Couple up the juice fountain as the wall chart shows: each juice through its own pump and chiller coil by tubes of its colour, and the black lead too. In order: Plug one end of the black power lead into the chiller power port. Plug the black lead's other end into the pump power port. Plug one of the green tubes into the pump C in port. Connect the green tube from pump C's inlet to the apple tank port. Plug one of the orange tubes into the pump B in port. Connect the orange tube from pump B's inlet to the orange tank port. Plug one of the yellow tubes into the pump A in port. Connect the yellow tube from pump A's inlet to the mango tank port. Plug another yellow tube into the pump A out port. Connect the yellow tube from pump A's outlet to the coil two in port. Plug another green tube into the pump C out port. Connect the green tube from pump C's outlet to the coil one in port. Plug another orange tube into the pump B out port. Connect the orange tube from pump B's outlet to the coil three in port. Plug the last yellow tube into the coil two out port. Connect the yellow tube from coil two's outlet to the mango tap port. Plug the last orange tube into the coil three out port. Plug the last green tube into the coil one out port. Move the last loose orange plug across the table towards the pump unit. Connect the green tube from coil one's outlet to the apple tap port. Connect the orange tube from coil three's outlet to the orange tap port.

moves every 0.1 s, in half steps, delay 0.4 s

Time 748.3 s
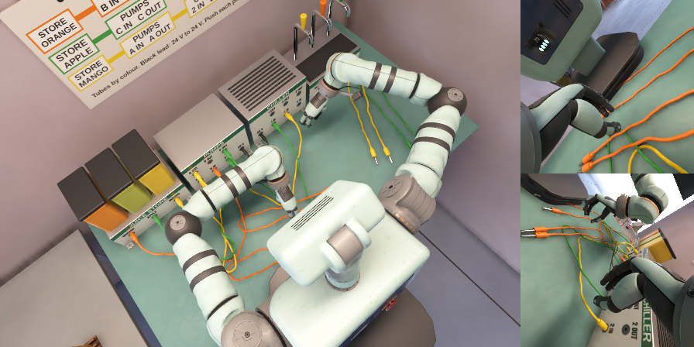C567 R516742394492599508423499437020t512523604i518555605m504555605e601704378 L496758327503600500449501586020t512477605i518445605m503444605e430708300

hold
L500498497
hold
hold
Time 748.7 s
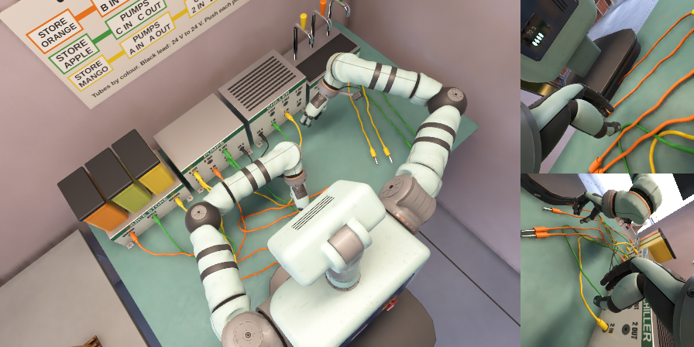C567 R516742394492599508423499437020t512523604i518555605m504555605e601704378 L504762329503600499461501592020t512477605i518445605m503444605e441710306

hold
L498498496
R498496496 L497498495
hold
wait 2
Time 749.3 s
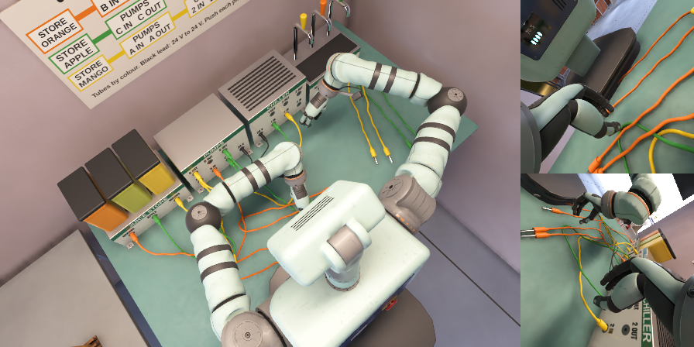C567 R516742394491599508423498437020t512523604i518555605m504555605e601704378 L504762329503600500461501592020t512477605i518445605m503444605e442710306

B500497500
B499485500
B499470500
B499458500
B498451500
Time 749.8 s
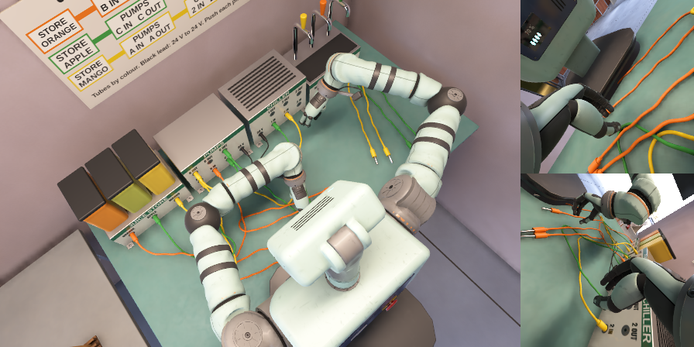C567 R516742394491599508423499437020t512523604i518555605m504555605e601704378 L503762329503600500461501592020t512477605i518445605m503444605e441710306

B498451500
B499458500
B499471500
B499487500
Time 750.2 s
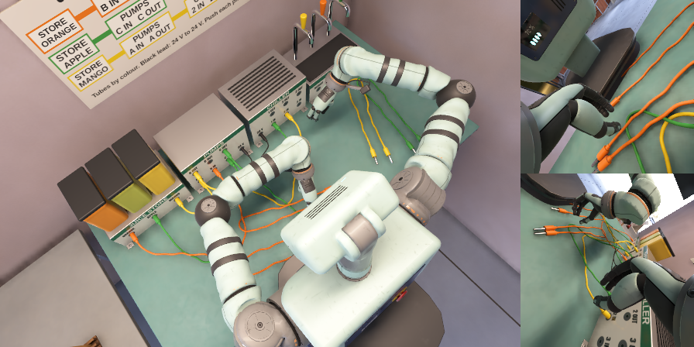C567 R525741401492599508423499437020t512523604i518555605m504555605e611704385 L512762336503600500461501592020t512477605i518445605m503444605e451710313

hold
hold
hold
hold
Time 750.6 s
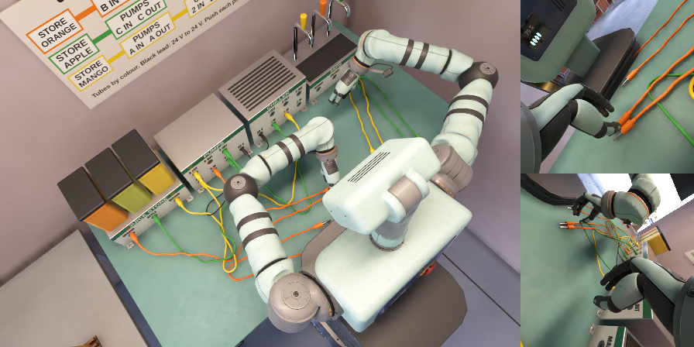C567 R540742413491599508423498437020t512523604i518555605m504555605e625704396 L528762348502600500461501592020t512477605i518445605m503444605e465710324

hold
hold
hold
hold
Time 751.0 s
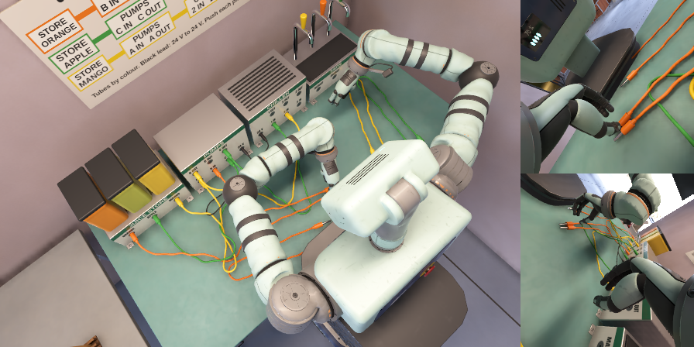C567 R539741412492599508423499437020t512523604i518555605m504555605e625704396 L527762347503600500461501592020t512477605i518445605m503444605e465710325

hold
L493506496
L481514495501500498500
L468524492503500497500
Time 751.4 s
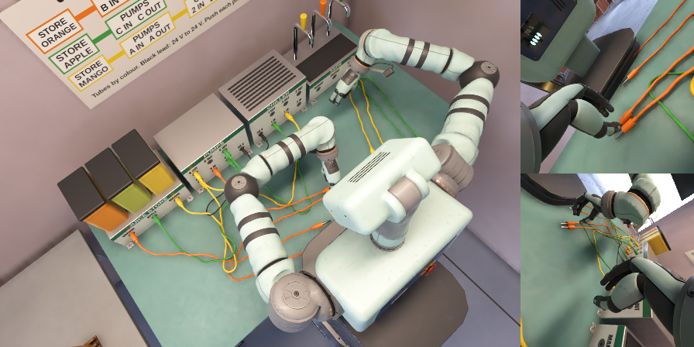C567 R540742413491599508423499437020t512523604i518555605m504555605e625704396 L528762348503600500461501592020t512477605i518445605m503444605e466710325

L462534489501500496500
L472540493
L485540496
L494528498
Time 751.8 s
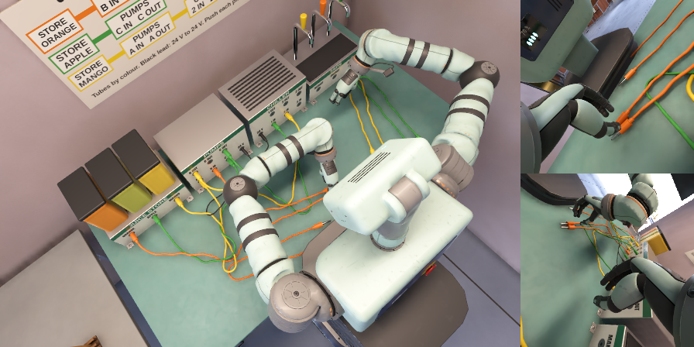C567 R540742413491599508423498437020t512523604i518555605m504555605e625704396 L526764347503600500460501592020t512477605i518445605m503444605e464712324

L500514497
L503506497503500500500
L504502495
L511498493
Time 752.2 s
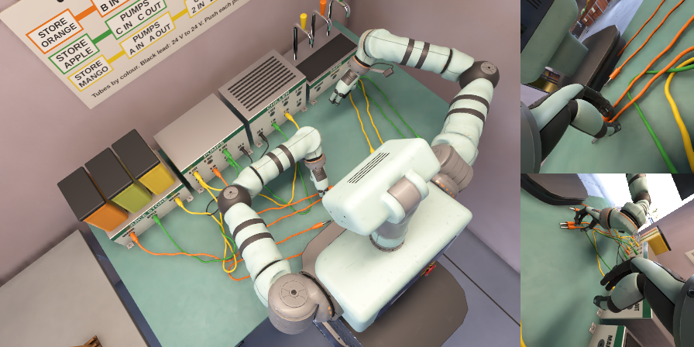C567 R540742413491599508423499437020t512523604i518555605m504555605e625704396 L520772346505600500460502592020t512477605i518445605m503444605e460718320

L519498493
L523498498
L525498505m500498501
L523500506500500500500
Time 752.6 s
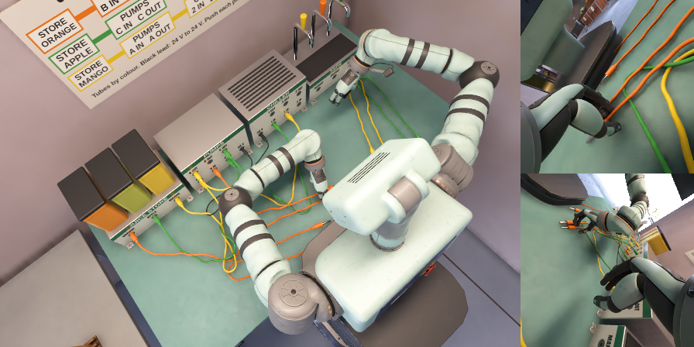C567 R540742413491599508423499437020t512523604i518555605m504555605e625704396 L520775346505600501460501592019t512477605i518445605m503446605e460720319

L520500507
hold
hold
L501498498
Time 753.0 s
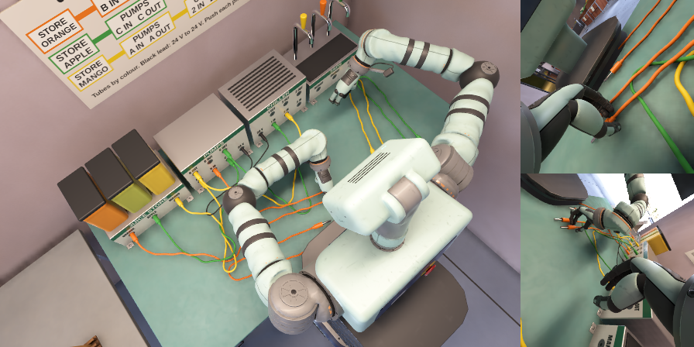C567 R540742413491599508423499437020t512523604i518555605m504555605e625704396 L525775346505600501461501592019t512477605i518445605m503445605e463720321

hold
hold
hold
hold
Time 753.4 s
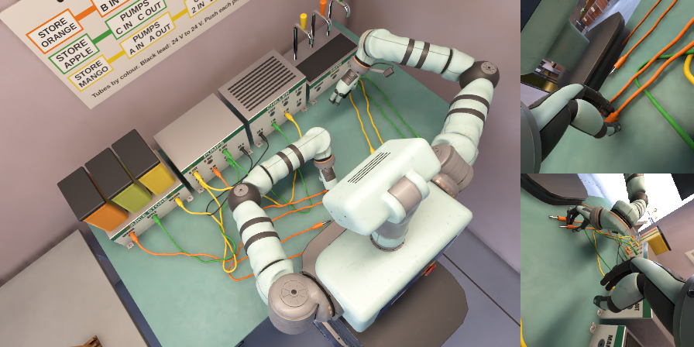C567 R540742413491599508423499437020t512523604i518555605m504555605e625704396 L527775347505600501461502592020t512477605i518445605m504445605e466721322

hold
L503498500t500497500i500502500m500503500
L506498499t500495500i500504500m500505500
Lt500495500i500504500m500505500
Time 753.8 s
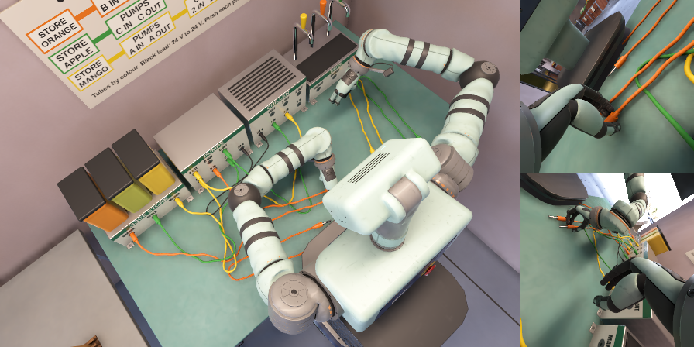C567 R540742413491599508423498437020t512523604i518555605m504555605e625704396 L528775348505600501461501592020t512477605i518445605m504444605e466721322

L501498498t500495500i500504500m500505500
Lt501500500m500501500
L500496497t501492498i500504499m500502499
L498484496t502485494i500508497m500505497
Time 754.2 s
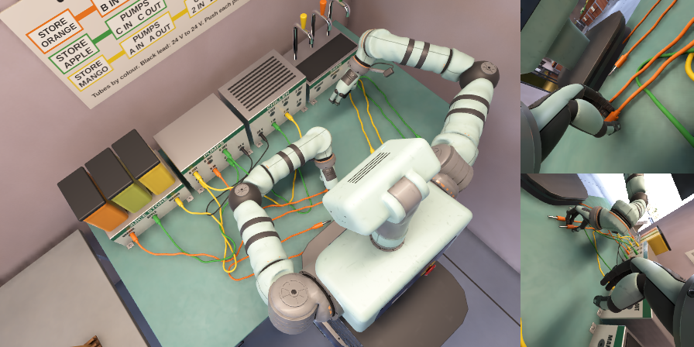C567 R540742413491599508423499437020t512523604i518555605m504555605e625704396 L528775348505600501461501592017t512475605i518446605m504446605e467721323

L494468495t502479492i499511496m500506497
L491444495500498500500t501487495i499507497m500505498
L488424495500494500500t501488496
L470432493500482500500t501487496i500508497
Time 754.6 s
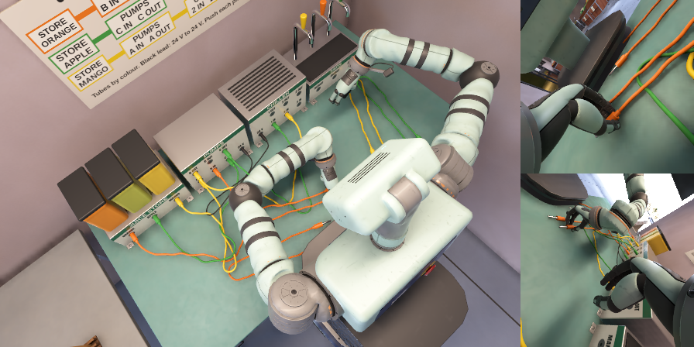C567 R540742413491599508423499437020t512523604i518555605m504555605e625704396 L528775348505600501461501592012t513474605i518449605m504449606e467721323

L448452491500470500500t501485495i500510497
L436466489500466497500t501483494i500511496m500506497
L435476488500464497500t501482493
L436480489500464500500
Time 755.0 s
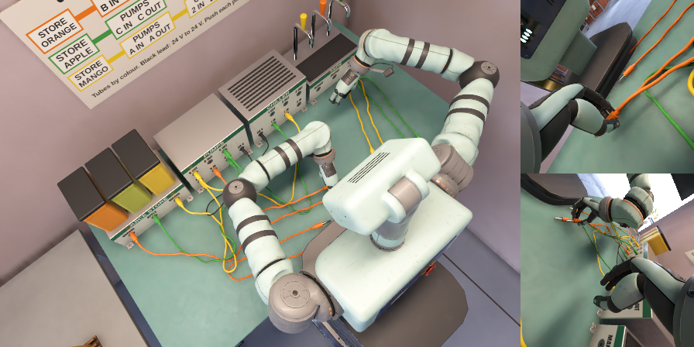C567 R540742413491599508423498437020t512523604i518555605m504555605e625704396 L526764347505600502459501591010t513472604i517449605m503449605e463713323

L436480489500464500500
L436480489501464498500
L438480487500464497500
L438480487500464500500
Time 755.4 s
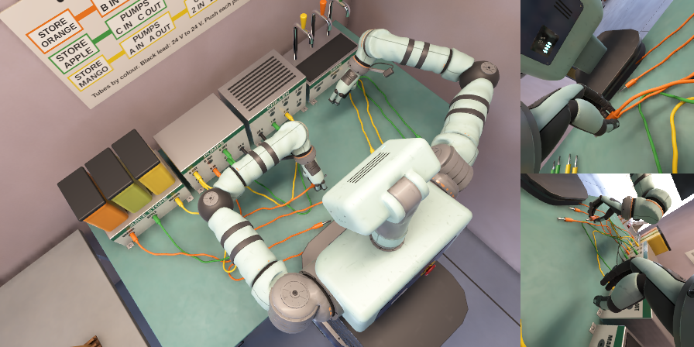C567 R540742413491599508423498437020t512523604i518555605m504555605e625704396 L514756346506600504437501578010t512471604i518449605m503449605e448709313

L436480489500464500500
L436480489500464500500
L436480489500464500500
L438480487501464498500
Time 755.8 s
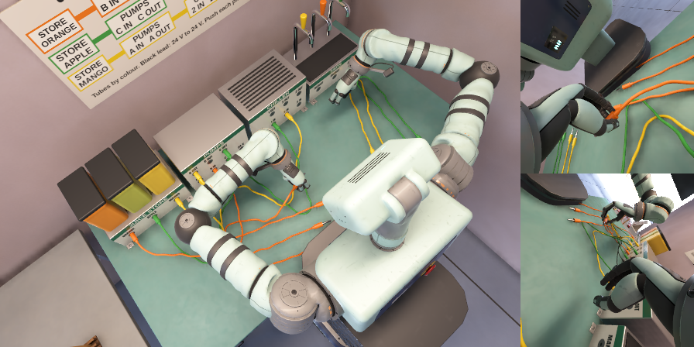C567 R540742413491599508423498437020t512523604i518555605m504555605e626704396 L499751344506600506418501557010t512471604i518449605m503449605e435707300

L438480487501464498500
L438480490502464501500e482478441
L438480490502464501500e485476440
L440482491500464500500
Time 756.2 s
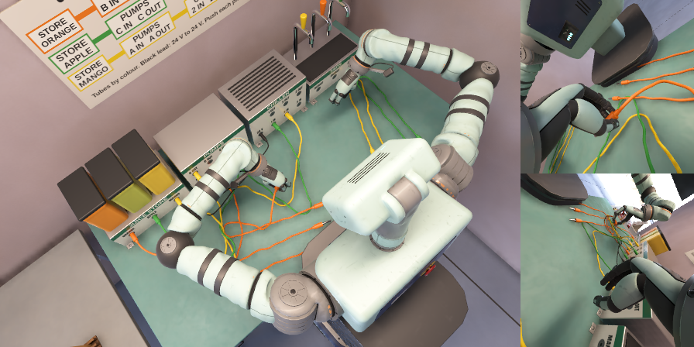C567 R540742413491599508423498437020t512523604i518555605m504555605e626704396 L485747342504600508405501531010t512471604i518449605m503449605e427704285

L440484494500464500500
L442486501502464501500
L445490509502462501500t501485494i499510496
L451494519502462501500t501487496i499509497
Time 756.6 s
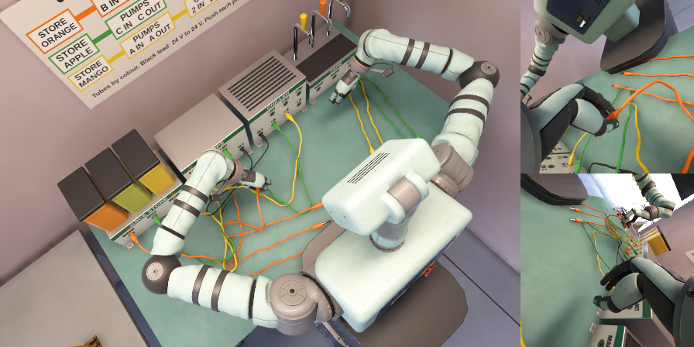C567 R540742413491599508423498437020t512523604i518555605m504555605e625704396 L471743340501599510400501503010t512471604i518449605m503449605e422700271

L456500528502464501500t501488496i499508497m501505498
L459506536500464500500t501487496
L463510542500464500500t501485495i500509497
L464520543502468501500t501483494i500510496m500506498
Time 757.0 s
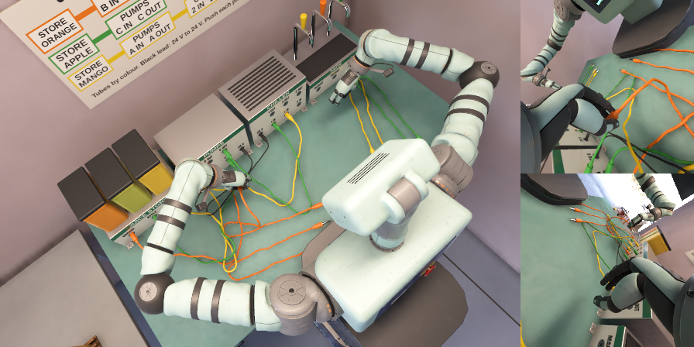C567 R540742413491599508423499437020t512523604i518555605m504555605e625704396 L457741340498599511403501474010t512471604i518449605m503449605e421698261

L470528540502472501500t502482494i500511496
L480530527500482503500
L491528511i499511496
L499514502e501504506
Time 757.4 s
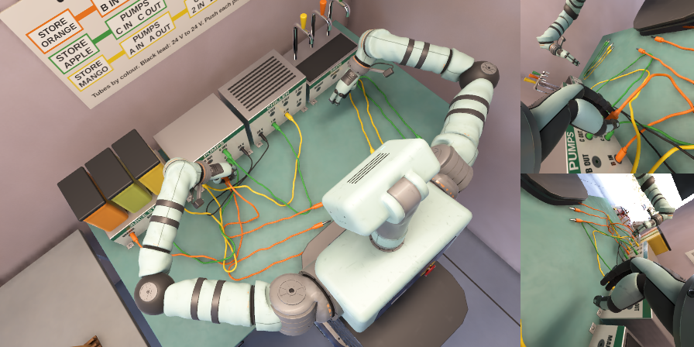C567 R540742413492599508423499437020t512523604i518555605m504555605e625704396 L449742347496599510413501451010t512472604i517449605m504449605e421698262

L501502498t500488496i499508497m501505498e500496503
L501498498
hold
hold
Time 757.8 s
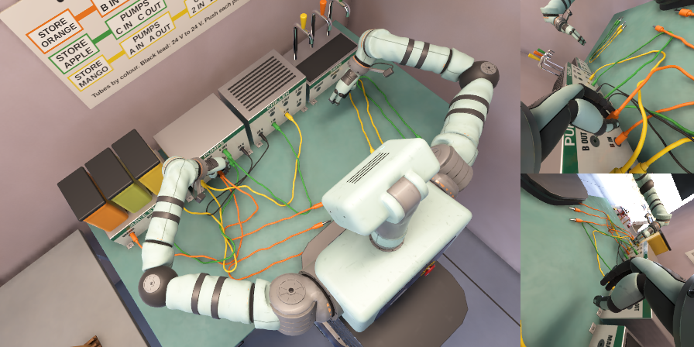C567 R540742413492599508423499437020t512523604i518555605m504555605e625704396 L443749355494599508423501437010t513471604i518449605m503449605e421702266

hold
hold
L504496498
hold
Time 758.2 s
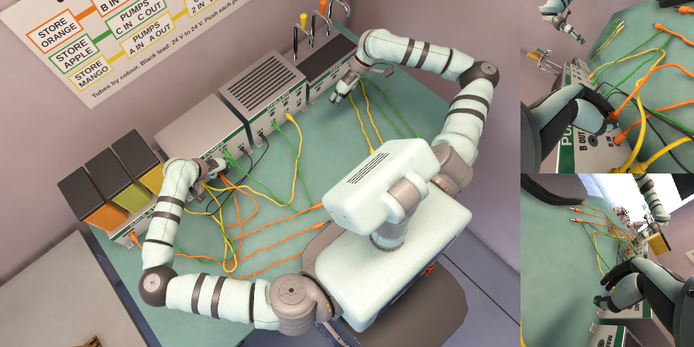C567 R540742413491599508423499437020t512523604i518555605m504555605e625704396 L442750355493599509422501437010t512472604i518449605m504449605e421701266

hold
hold
hold
hold
hold
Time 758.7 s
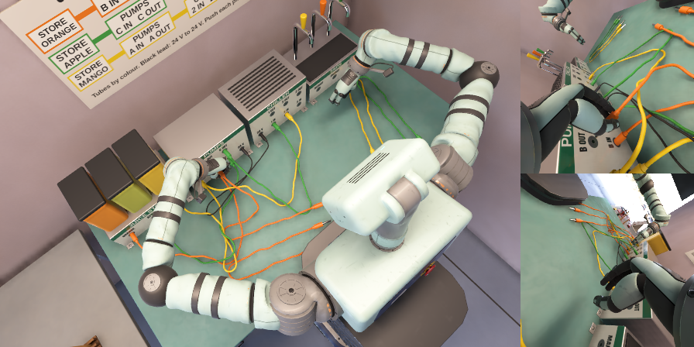C567 R540742413492599508423499437020t512523604i518555605m504555605e625704396 L443750355493599509422501437010t512472604i518449605m504449605e421701266

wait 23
L494500501
L488500505501502498500
L487500510
L487498513
L490496512
L491496511502502501500
L493498505
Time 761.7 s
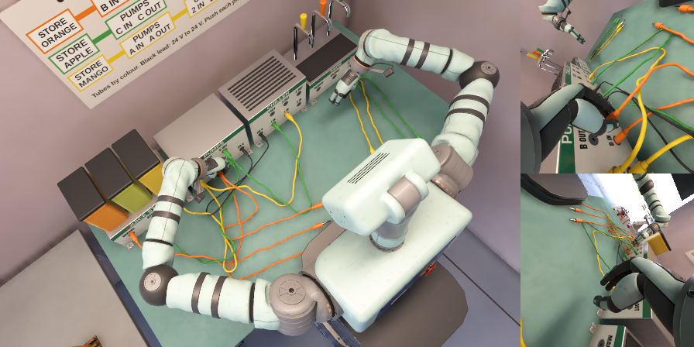C567 R540742413491599508423499437020t512523604i518555605m504555605e625704396 L442750356494599509422501438010t512472604i518449605m504449605e421702267

hold
Lt501486495m499505498
Lt501484494i500510497
Lt501487495i500508497
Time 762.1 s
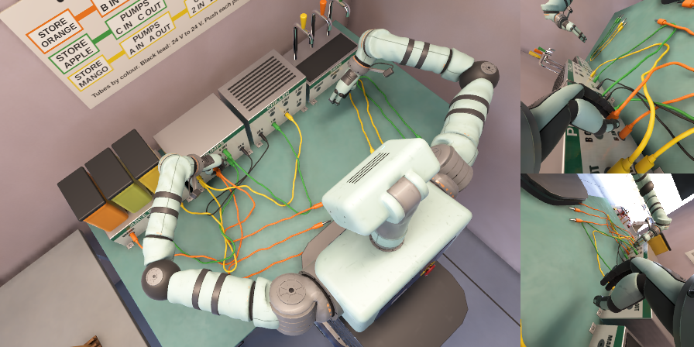C567 R540742413492599508423499437020t512523604i518555605m504555605e625704396 L439750358494599509422501438010t512472604i518449605m504449605e422703270

Lt500496499i500503499m501502499
Lt500501500i499500500m501500500
Lt500502500i499499500m501499500
Lt499502500i500498500m500498500
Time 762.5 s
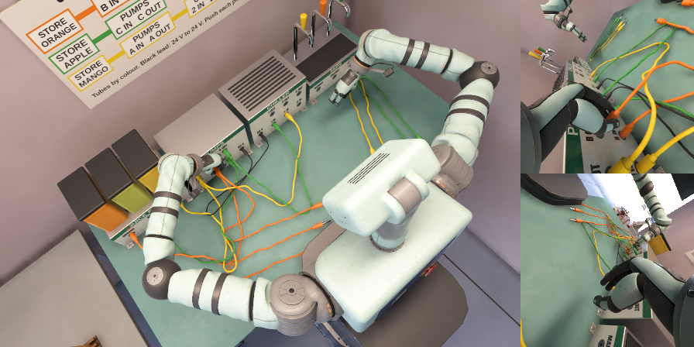C567 R540742413491599508423499437020t512523604i518555605m504555605e625704396 L439750359494599510421502438010t513471604i518449605m503449605e422703270

Lt499502500i500497500m500497500
Lt500503500i500496500m500496500
Lt500503500
Li500499500
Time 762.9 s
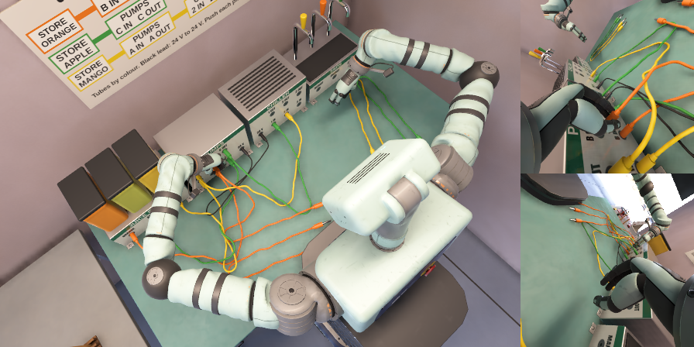C567 R540742413491599508423499437020t512523604i518555605m504555605e625704396 L439750359494599510421501438014t513474605i518448605m504448605e422703270

hold
Lm499500500
hold
hold
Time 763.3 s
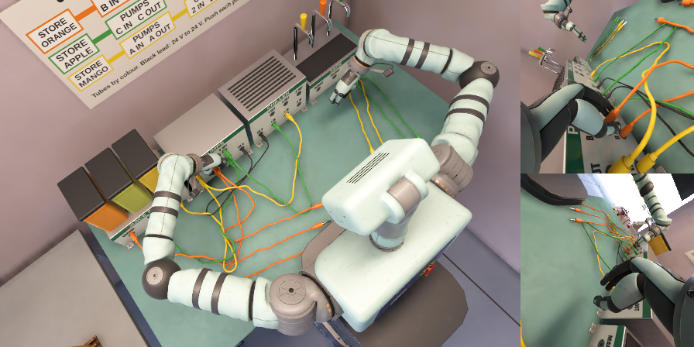C567 R540742413492599508423499437020t512523604i518555605m504555605e625704396 L438750359494599510421501438020t513476605i518444605m504444605e422703270

hold
L503496497
L506496492500498500500
L510498488
L513498487502496501500
L512496489
L508496491
hold
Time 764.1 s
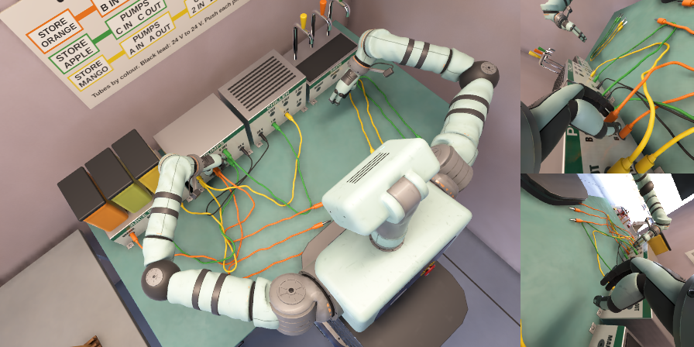C567 R540742413492599508423499437020t512523604i518555605m504555605e625704396 L439750358494599510422501438021t513477604i518444605m503444605e422703269

hold
L502498501t500497500i500502500m500503500
Lt500495500i500504500m500505500
Lt500495500i500505500m500506500
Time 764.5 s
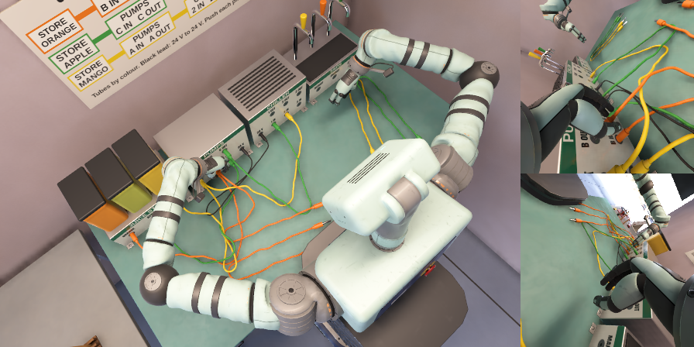C567 R540742413492599508423499437020t512523604i518555605m504555605e625704396 L441750356493599510423501436021t513477604i518444605m503444605e421702267

L501496498t500495500i500505500m500506500
Lt500496500i500505500m500506500
Lt500501500i500505500m500501499
Lt500501500i500505500
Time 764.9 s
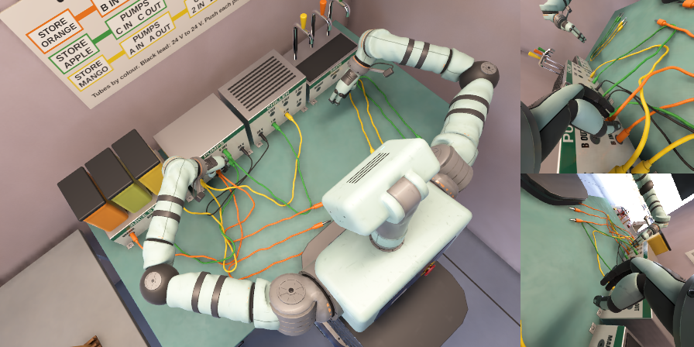C567 R540742413491599508423499437020t512523604i518555605m504555605e625704396 L441750357493599510423501436015t513474605i518447605m503447606e421702267

Li500505500
L497496500t500497499i500503500m500501500
L495496503t501484495i499508496m501505498
L492496506t501477491i499512494m501508497
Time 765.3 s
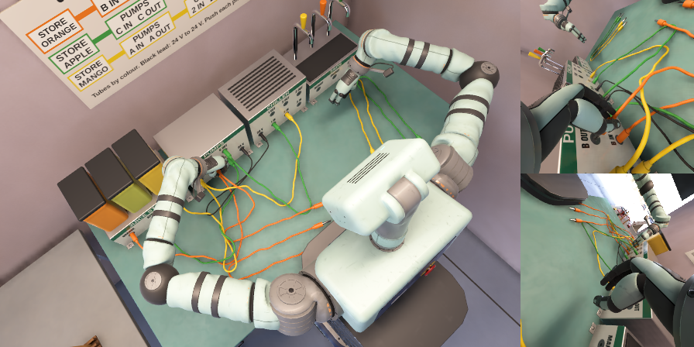C567 R540742413492599508423499437020t512523604i518555605m504555605e625704396 L441750357493599510423501437009t513473605i518452605m503450606e421702267

L492496509t502474489i499515492m500509496
L490496512t502472486i498518490m500511495
L488496514t503469483i499520488m500512494
L486496514t503466480i500523487m501513494
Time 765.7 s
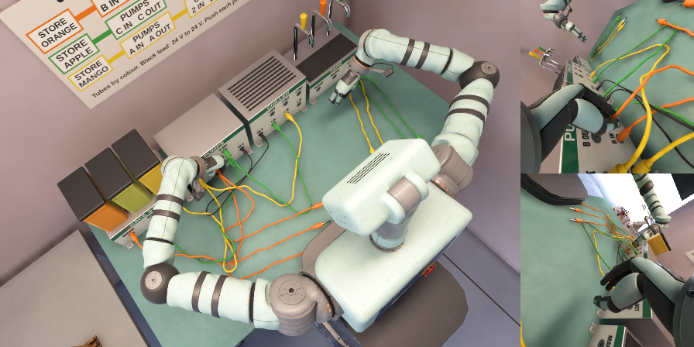C567 R540742413491599508423499437020t512523604i518555605m504555605e625704396 L441750357493599510423501437006t515471604i518455605m504451605e421702268

L483496517t502463477i498525485m501514493
L482496519t502462475i498526484m502515493
L481496520t501462475i498527483m502515492
Lm503515492
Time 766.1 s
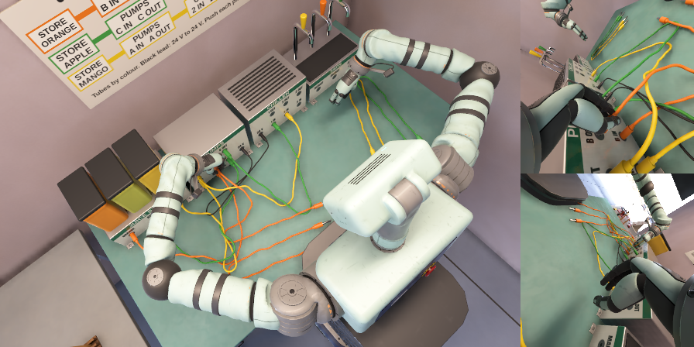C567 R540742413491599508423499437020t512523604i518555605m504555605e625704396 L439750359493599510422501437004t517469604i518455605m503451605e422703270

hold
L483496517
hold
Lt500462476i496527484
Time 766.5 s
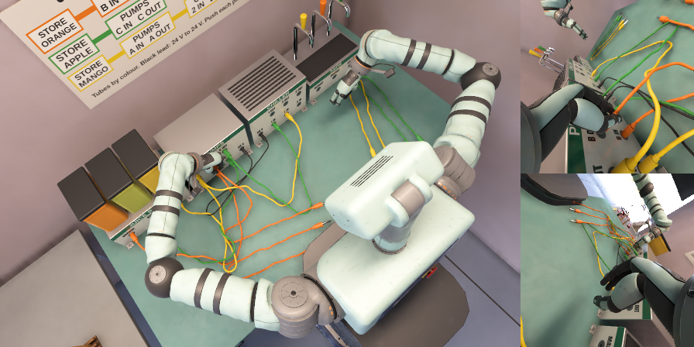C567 R541741412491599509423499437020t512523604i518555605m504555605e625705396 L439750360494599510422501438003t521468604i519455605m503451605e422704272

L496494502t499471485i497519490m497511495
L506494492t494491496i499503497m497502498
L508494491t493507501i499491500m497494500
Lt493509501i500489500m498492500
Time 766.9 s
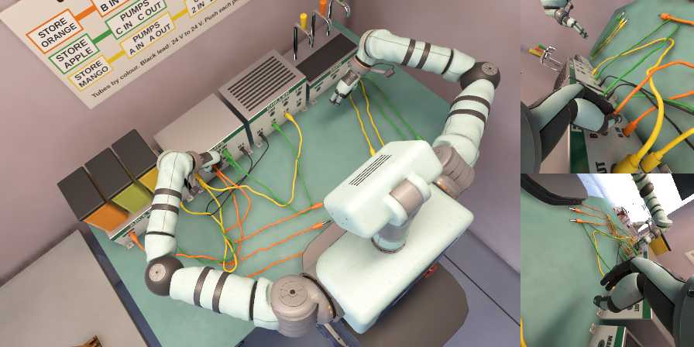C567 R540742413491599508423499437020t512523604i518555605m504555605e625705396 L437750361493599510422501437003t520468604i519455605m507452605e422704273

Lt494510501i500488501m499493501
Lt496508500i499495500m499497500
L504498495t499502500i499499500
L508498491t501499500
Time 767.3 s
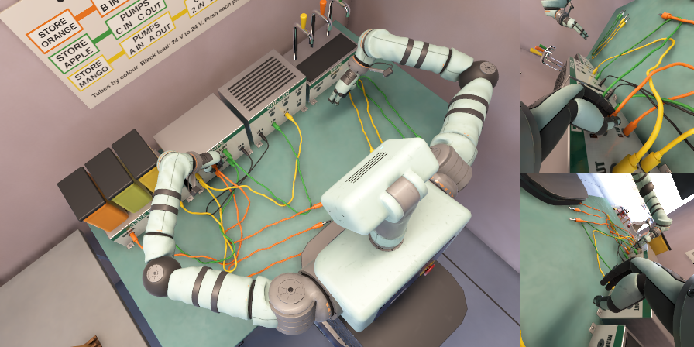C567 R540742413492599508423499437020t512523604i518555605m504555605e625704396 L438750361493599510423501437007t517470604i518453604m505449605e422703271

L509496489
L510496491
hold
hold
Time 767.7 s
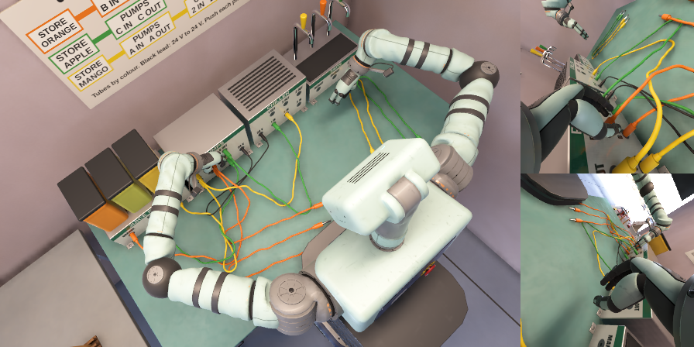C567 R540742413492599508423499437020t512523604i518555605m504555605e625704396 L439750360493599510423501437024t512479605i517443605m503443605e422703271

hold
L495498503t500495500i500504500m500505500
L489498507
L492496504t500495500i500504500m500505500
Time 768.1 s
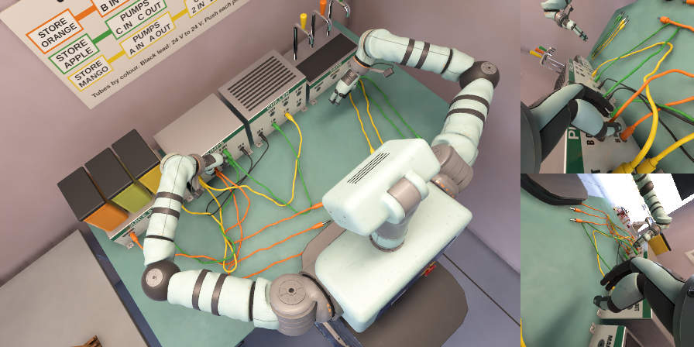C567 R540742413491599508423499437020t512523604i518555605m504555605e626704396 L440750359493599510423501436022t513478605i517443605m503443605e422703269

Lt500495500i500504500m500505500
L501498498t500495500i500504500m500505500
L501498498t500495500i500505500m501500500
Lt500500499i500505500
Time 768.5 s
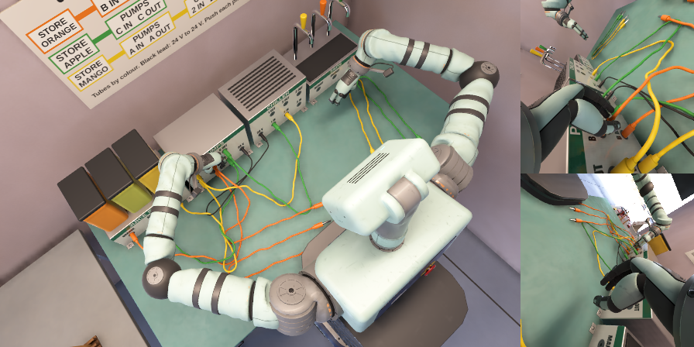C567 R540742413492599508423499437020t512523604i518555605m504555605e625704396 L439750360493599510423501437016t513475605i517446605m503447605e422703270

L500498500t500500499i500505500
L497498503i500505500
L493498505t500489497i500505498m500503499
L491498508t502473488i499514492m500509496
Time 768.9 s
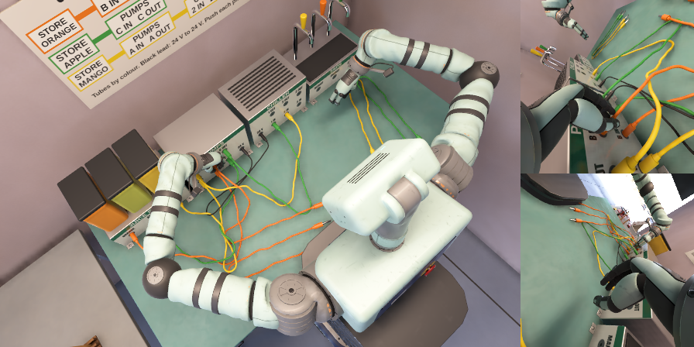C567 R540742413492599508423499437020t512523604i518555605m504555605e626704396 L438750360493599510423501437008t513471605i517452605m503449606e422703270

L488498511t504461477i498524485m500513493
Lt503460473i498527483m500514492
Lt502461474m500514493
L494496508
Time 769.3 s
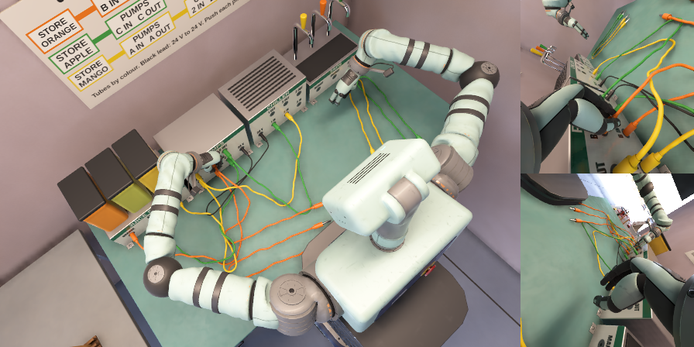C567 R540742413491599508423499437020t512523604i518555605m504555605e625704396 L438750361493599510423501437006t516471604i518454606m504450605e422704271

hold
Lt502462475i498526484
L496496505502498501500t500471484i498519489m502510495
L499496502t497491496i499504497m502502499e499490494
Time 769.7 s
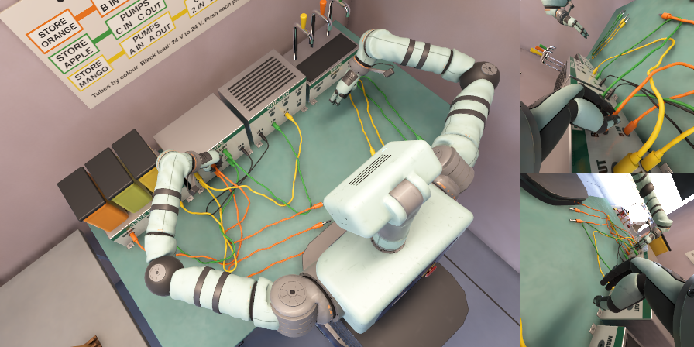C567 R540741412491599508423499437020t512523604i518555605m504555605e625705396 L437750361493599510422501437003t518468604i518454605m502450605e422704273

L499496502t495507500i500492500m501495500
Lt495509501i500491501m501494501
Lt494509501i500491501
L501494498t494507500i500496500
L502484494t498502500
